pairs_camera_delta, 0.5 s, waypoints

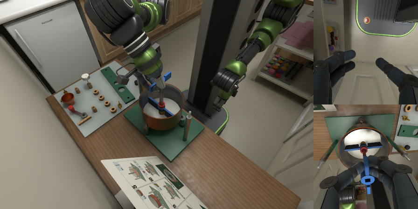R -11 -55 510, 14 43 89, -72 -57 39, 3, tips 0 -9 145, 12 11 146, -12 11 146. L 325 2 862, 4 60 80, 72 -57 39, 36, tips 0 27 146, 12 -26 147, -12 -26 147. Base. Camera 1429, -4 -60 -80

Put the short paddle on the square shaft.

R: position x=+3 y=+44 z=+59 grip=-3 thumb thumb_x=+0 thumb_y=+11 thumb_z=-5 index index_x=+0 index_y=-12 index_z=-5 middle middle_x=+0 middle_y=-12 middle_z=-5 | L: position x=-1 y=+0 z=+0 grip=+1 thumb thumb_x=+0 thumb_y=+1 thumb_z=+0 index index_x=+0 index_y=+0 index_z=+0 middle middle_x=+0 middle_y=+0 middle_z=+0 | base forward=+0 left=+0 turn_left=+0.0
